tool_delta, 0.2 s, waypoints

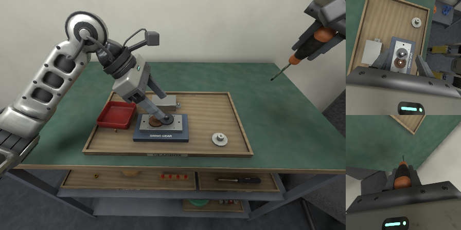R 299 138 336, 9 87 49, -69 -30 66, 29. L -33 262 291, 57 82 -1, -2 0 -100, 70. Base. Head 3 46. Camera 377, 0 72 69, 100 0 0

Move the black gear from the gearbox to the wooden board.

R500500500500500500490 L501500519500500500462 B500500500
